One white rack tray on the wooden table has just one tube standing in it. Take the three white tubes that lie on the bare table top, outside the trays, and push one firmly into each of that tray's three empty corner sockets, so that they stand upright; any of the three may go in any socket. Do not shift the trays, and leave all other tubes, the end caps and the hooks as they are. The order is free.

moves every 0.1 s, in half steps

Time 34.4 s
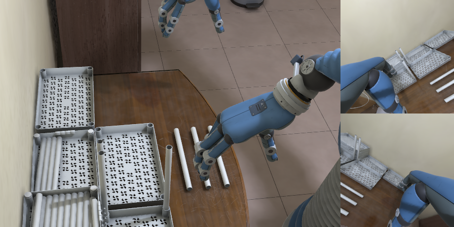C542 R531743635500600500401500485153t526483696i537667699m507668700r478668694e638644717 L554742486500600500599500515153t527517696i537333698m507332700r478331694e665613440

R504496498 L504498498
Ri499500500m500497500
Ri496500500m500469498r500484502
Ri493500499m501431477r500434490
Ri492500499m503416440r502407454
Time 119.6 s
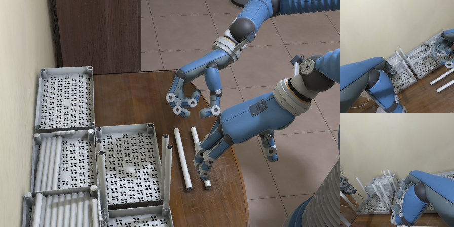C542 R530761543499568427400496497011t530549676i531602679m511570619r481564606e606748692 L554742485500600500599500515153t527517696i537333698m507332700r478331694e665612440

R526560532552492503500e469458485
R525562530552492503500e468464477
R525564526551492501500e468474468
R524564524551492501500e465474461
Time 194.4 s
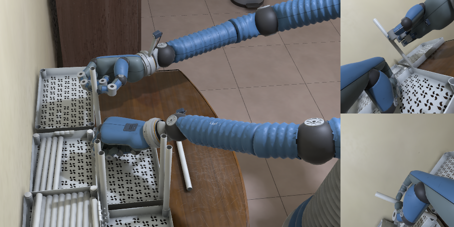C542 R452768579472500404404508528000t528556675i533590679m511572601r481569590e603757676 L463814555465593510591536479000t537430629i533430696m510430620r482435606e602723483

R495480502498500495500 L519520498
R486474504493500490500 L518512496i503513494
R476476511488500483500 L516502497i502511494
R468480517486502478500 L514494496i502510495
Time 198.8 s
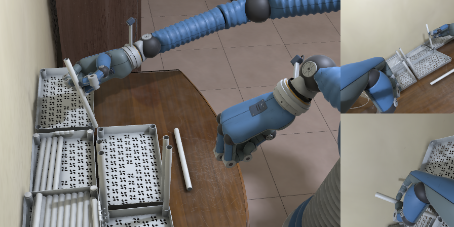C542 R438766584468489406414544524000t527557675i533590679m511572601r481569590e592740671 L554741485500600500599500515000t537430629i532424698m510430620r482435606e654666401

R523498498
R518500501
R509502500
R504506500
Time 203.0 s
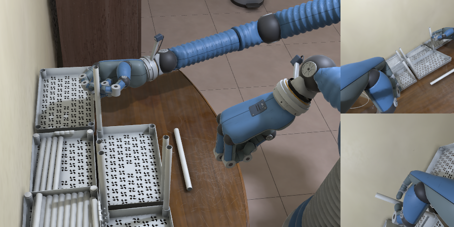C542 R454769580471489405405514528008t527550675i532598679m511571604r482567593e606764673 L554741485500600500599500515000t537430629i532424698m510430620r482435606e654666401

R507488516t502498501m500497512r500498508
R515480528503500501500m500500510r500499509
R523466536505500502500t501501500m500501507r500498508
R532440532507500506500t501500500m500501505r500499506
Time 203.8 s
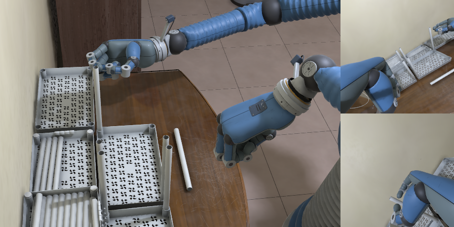C542 R461753586470494405405507529011t529549676i532601679m511570619r482565606e609755690 L554741485500600500599500515000t537430629i532424698m510430620r482435606e654666401

R520390471513496509500
R504420461510496508500
R494454452510496507500
R492484458
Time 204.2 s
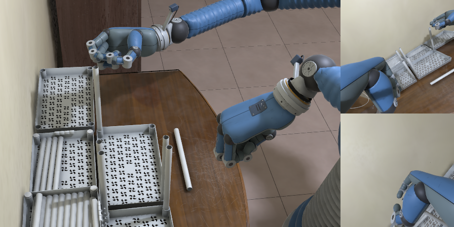C542 R463740580471499404404502529011t529549676i532601679m511570620r482565606e605742694 L554741485500600500599500515000t537430629i532424698m510430620r482435606e654666401

R492498468
R498500481
hold
hold
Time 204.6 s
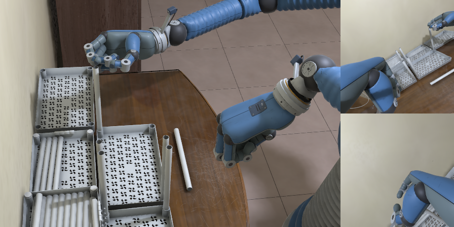C542 R462740576472500404404500528011t529549676i532601679m511570620r482565606e603742692 L554741485500600500599500515000t537430629i532424698m510430620r482435606e654666401

R503496501
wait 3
R501508497
R502520495
R502526495
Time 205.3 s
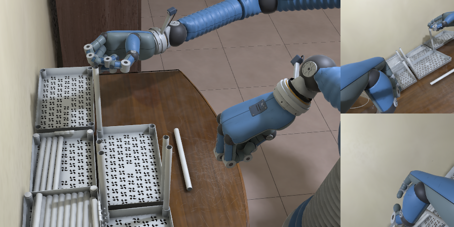C542 R462741576472500404404500528011t529549676i532601679m511570620r482565606e603743691 L554741485500600500599500515000t537430629i532424698m510430620r482435606e654666401

R503520497
R502516499
R503510501
R503514501
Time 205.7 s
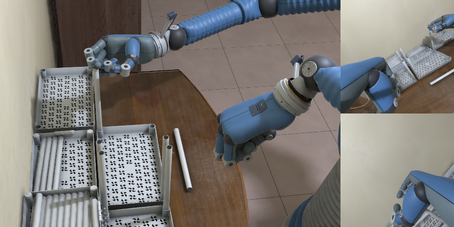C542 R462744575472500404404500528011t529549676i532601679m511570620r482565606e604747689 L554741485500600500599500515000t537430629i532424698m510430620r482435606e654666401

R503518501i499500500
R501522502
R502524504
R501526502
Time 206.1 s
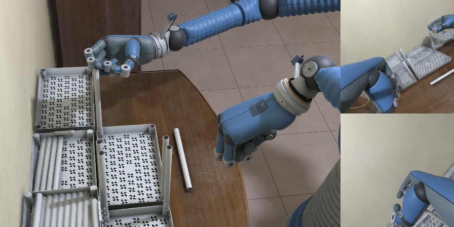C542 R462745576472500404404498528010t529549676i532600678m511570620r482565606e604748688 L554741485500600500599500515000t537430629i532424698m510430620r482435606e654666401

R503528501i498501500
hold
Ri498502500
hold
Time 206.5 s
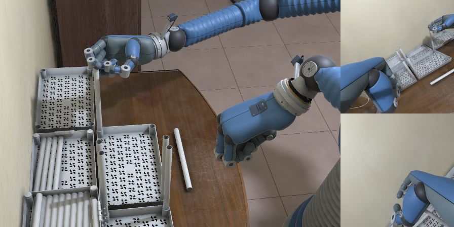C542 R462745576472500404404497528010t529549676i532601678m511570620r482565606e604749688 L554741485500600500599500515000t537430629i532424698m510430620r482435606e654666401

Ri497502501
Ri497502501
hold
R503530501i497502501
R503534503
R503540503
R503544503
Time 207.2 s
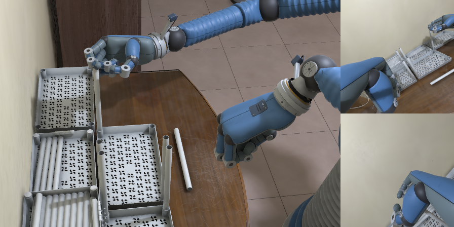C542 R462745576472500404404496528010t529549676i532601678m511570620r482565606e604750687 L554741485500600500599500515000t537430629i532424698m510430620r482435606e654666401

R503548503i497502501
R503554503
R503558503i497503501
R503562503
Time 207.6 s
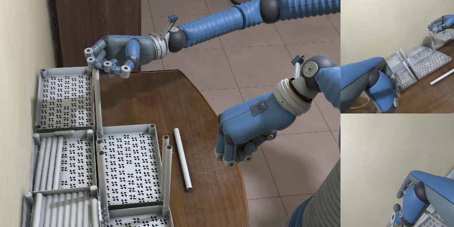C542 R462745576472500404404495528010t529549676i532601678m511570620r482565606e604751686 L554741485500600500599500515000t537430629i532424698m510430620r482435606e654666401

R503564503
hold
Ri496503501
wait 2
Ri495503501
hold
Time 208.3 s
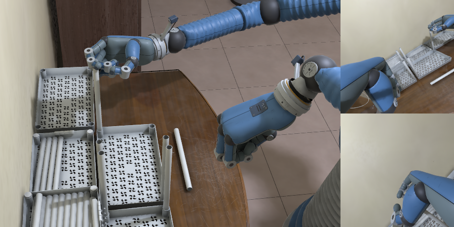C542 R462745576472501404404494528011t529549676i532601678m511570620r482565606e604752686 L554741485500600500599500515000t537430629i532424698m510430620r482435606e654666402

hold
Ri495503501
R504562505
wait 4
Ri494504502
hold
hold
hold
R503564503
hold
hold
Ri495503501
R504566505
hold
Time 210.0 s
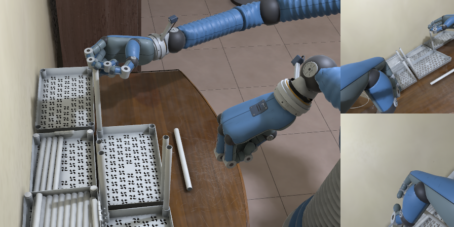C542 R462745576472501404404493528011t529549676i531601679m511570620r482565606e604752685 L554741485500600500599500515000t537430629i532424698m510430620r482435606e654666402

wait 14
Ri495504500
hold
hold
Ri495503501
hold
hold
Ri495502502
hold
hold
hold
hold
hold
hold
hold
hold
hold
hold
hold
hold
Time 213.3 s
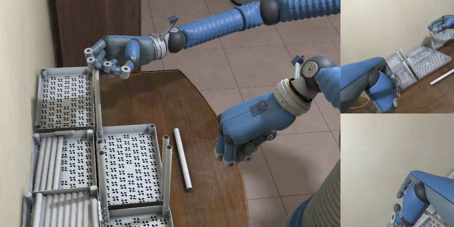C542 R462745576472501404404493528011t529549676i531601679m511570620r482565606e605752685 L554741485500600500599500515000t537430629i532424698m510430620r482435606e654666402

hold
hold
hold
hold
hold
hold
hold
R503564503
hold
hold
hold
hold
hold
hold
hold
hold
hold
hold
hold
hold
hold
R504564505
hold
hold
hold
hold
hold
Ri495502501
hold
hold
hold
hold
hold
hold
hold
Ri495503501
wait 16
R503564503
hold
hold
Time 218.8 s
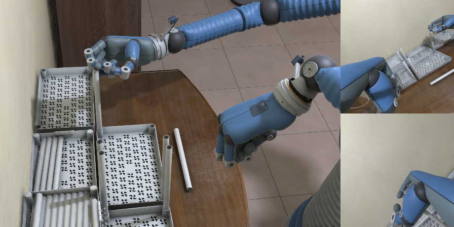C542 R461746576472501404404493528011t529549676i532601678m511570620r482565606e604753685 L554741485500600500599500515000t537430629i532424698m510430620r482435606e654666402

hold
hold
R506564504
hold
hold
R504564505
hold
hold
hold
hold
Ri495503500
hold
hold
Ri495503501
hold
R504564505
hold
hold
Ri495502502
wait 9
Ri495503501
hold
hold
hold
hold
hold
R503564503
hold
Ri495503500
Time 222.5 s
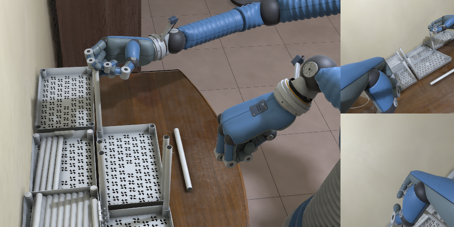C542 R462746576472501404404493528011t529549676i531601679m511570620r482565606e605753685 L554741485500600500599500515000t537430629i532424698m510430620r482435606e654666402

hold
hold
R504564505
hold
hold
hold
Ri495503502
hold
hold
hold
Ri495502501
hold
hold
hold
hold
Ri495503501
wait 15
R504564505
hold
hold
hold
hold
hold
hold
hold
hold
hold
hold
R503564503
hold
hold
hold
hold
hold
hold
Ri495504501
hold
hold
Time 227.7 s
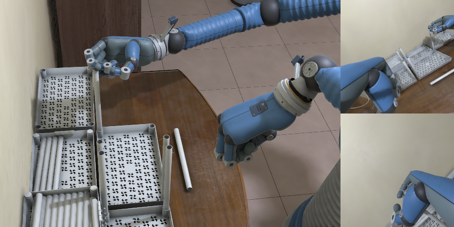C542 R461746576472501404404493528011t529549676i531602678m511570620r482565606e605753685 L554741485500600500599500515000t537430629i532424698m510430620r482435606e654666402

R504564505
hold
hold
hold
hold
hold
Ri495503502
hold
hold
Ri495503501
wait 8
Ri495502501
hold
hold
hold
Ri495503500
hold
hold
R504564505
hold
hold
hold
hold
hold
Ri495502502
hold
hold
hold
hold
Ri495503501
hold
hold
hold
hold
hold
hold
Ri495503500
hold
hold
hold
R504564505
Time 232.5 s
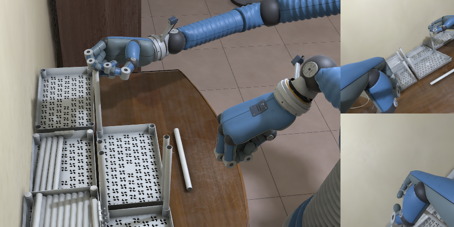C542 R461747576472501404404493528011t529549676i531601679m511570620r482565606e605753685 L554741485500600500599500515000t537430629i532424698m510430620r482435606e654666402

Ri495503501
hold
hold
hold
hold
hold
Ri495503502
hold
hold
hold
hold
Ri495503501
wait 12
R503564503
hold
hold
hold
hold
hold
hold
Ri495503500
hold
hold
R504564505
Ri495503501
hold
hold
Ri495503502
hold
hold
hold
hold
hold
hold
hold
Ri495502501
hold
hold
hold
hold
Ri495503501
hold
hold
hold
hold
hold
hold
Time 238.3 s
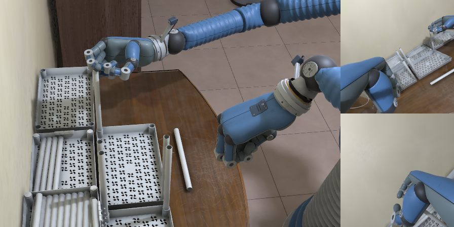C542 R461747576472501404404493528011t529549676i532601678m511570620r482565606e605753685 L554741485500600500599500515000t537430629i532424698m510430620r482435606e654666402

hold
R506564504
hold
hold
hold
hold
hold
R503564503
hold
hold
hold
hold
hold
R504564505
Ri495502501
hold
hold
hold
hold
hold
hold
hold
hold
hold
hold
hold
hold
hold
hold
Ri495503501
hold
hold
hold
hold
hold
hold
hold
hold
hold
hold
hold
hold
R504564505
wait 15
R503564503
hold
hold
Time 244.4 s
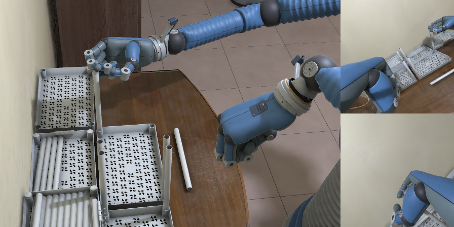C542 R461747576472501404404493528011t529549676i532601678m511570620r482565606e605754685 L554741485500600500599500515000t537430629i532424698m510430620r482435606e654666402

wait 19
R504564505i495504502
hold
hold
hold
Ri495503501
hold
hold
hold
hold
hold
hold
hold
hold
hold
Ri495503500
hold
hold
R504564505
Ri495503501
hold
hold
hold
hold
hold
Ri495502502
hold
hold
hold
hold
Ri495503501
hold
hold
hold
hold
hold
hold
hold
hold
Ri495503500
hold
hold
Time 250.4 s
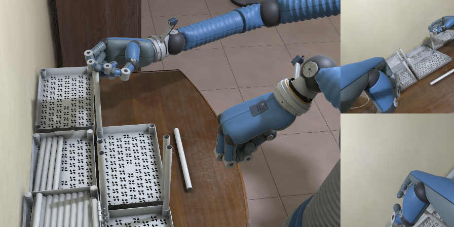C542 R461747576472501404404493528011t529549676i532601678m511570620r482565606e605754685 L554741485500600500599500515000t537430629i532424698m510430620r482435606e654666402

R504564505
hold
Ri495503501
hold
hold
hold
hold
hold
Ri495503502
hold
hold
hold
hold
hold
hold
hold
Ri495502501
hold
hold
hold
hold
Ri495503501
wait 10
R503556503
R505548502
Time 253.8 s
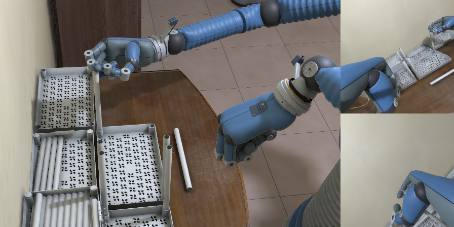C542 R461747576472501404404494528011t529549676i531601679m511570620r482565606e605754685 L554741485500600500599500515000t537430629i532424698m510430620r482435606e654666402

R505538502
R505528502
R504518500i495503500
R504508500
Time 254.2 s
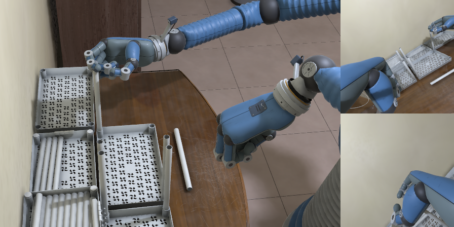C542 R461747576472501404404496528011t529549676i531602678m511570620r482565606e605752686 L554741485500600500599500515000t537430629i532424698m510430620r482435606e654666402

R504498500
R504488500
R504470500
R506454504i496500500
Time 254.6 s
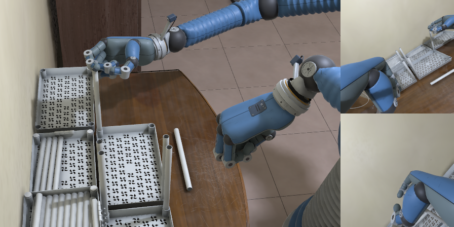C542 R461745575471500404404499529012t529549676i531604679m511570620r482565606e604748689 L553741485500600500599500515000t537430629i532424698m510430620r482435606e654666401

R514448522
R528458542i499497499
R555486554506498499500i500497499
R580510549515496500500
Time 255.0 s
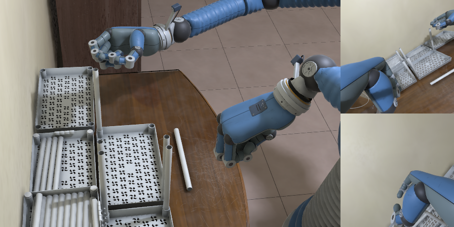C542 R466740581471502404404500529011t529549676i531602679m511570620r482565606e606741696 L554741485500600500599500515000t537430629i532424698m510430620r482435606e654666401

R587524526524492500500i500499500
R583528499532490498500
R572528480539488498500
R565530473542488496500e480370523
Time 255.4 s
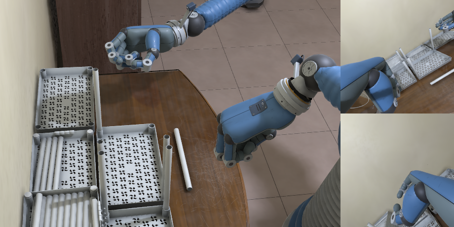C542 R478745582474515405404497526011t529549676i531602679m511570620r482565606e610729708 L554741485500600500599500515000t537430629i532424698m510430620r482435606e654666401

R559532471544488495500e476368509
R559534471545486497500e472372495 L502498499
R558534467547486496500e469370485
R559536464547486496500
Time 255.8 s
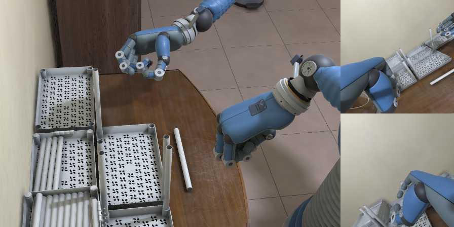C542 R488752577480539410402493519011t529549676i531602679m511570620r482565606e608710710 L554741485500600500599500515000t537430629i532424698m510430620r482435606e654666401

R556538463547488496500
R559540460548488495500
R560544457550488495500
R561546455553488496500
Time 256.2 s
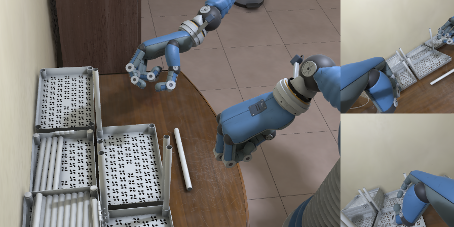C542 R497759572485557419401491513011t529549676i531602679m511570620r482565606e603692705 L554741485500600500599500515000t537430629i532424698m510430620r482435606e654666401

R559550456553488496500
R557552456553486496500
R557554456555486495500
R555556457555486495500e459372347
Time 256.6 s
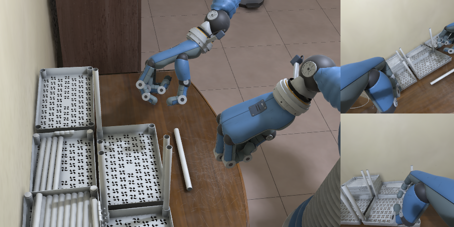C542 R507770566491579439400491503011t529549676i531602679m511570620r482565606e598672691 L554741485500600500599500515000t537430629i532424698m510430620r482435606e654666401

R555556457556488497500e463380332 L503496501
R555560457556488497500e466396320
R553564456554488497500e473406306
R549568458554488497500e480420292
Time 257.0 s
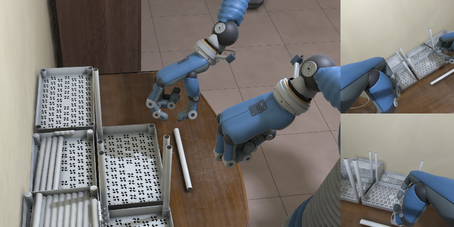C542 R515780561496592460400493496011t529549676i531602679m511570620r482565606e593655668 L554741485500600500599500515000t537430629i532424698m510430620r482435606e654666401

R545570460553488496500e489436283
R542574463551488496500e495458282
R539578465549490497500e498482290
R533582472541492499500
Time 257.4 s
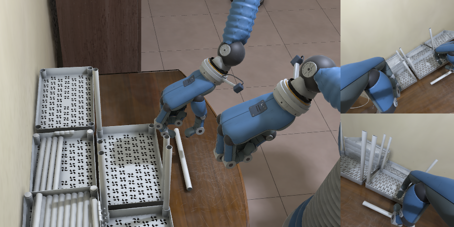C542 R521792557500599486401498488011t529549676i531602679m511570620r482565606e592646637 L554741485500600500599500515000t537430629i532424698m510430620r482435606e654666401

R526582479530494499500
R518572487
R514556496
R506532499
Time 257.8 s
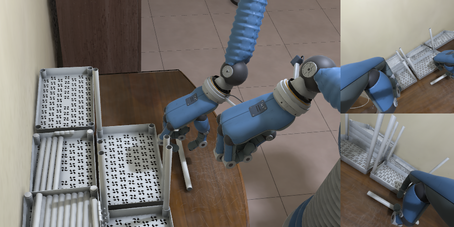C542 R524806555500600500401500486011t529549676i531602679m511570620r482565606e590650620 L554741485500600500599500515000t537430629i532424698m510430620r482435606e654666401

R505516502
R503504501
hold
R503498501
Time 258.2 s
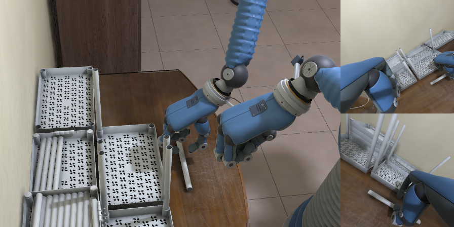C542 R525807554500600500401500485011t529549676i531602679m511570620r482565606e589652620 L554741485500600500599500515000t537430629i532424698m510430620r482435606e654666401

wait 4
R502498504
hold
R501500506
hold
R502498504
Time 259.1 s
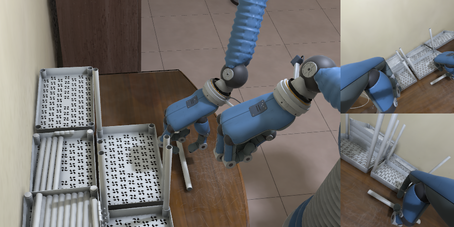C542 R525807555500600500401500486011t529549676i531602679m511570620r482565606e589653621 L554741485500600500599500515000t537430629i532424698m510430620r482435606e654666401

hold
hold
R503508501
R503520503
R503534503
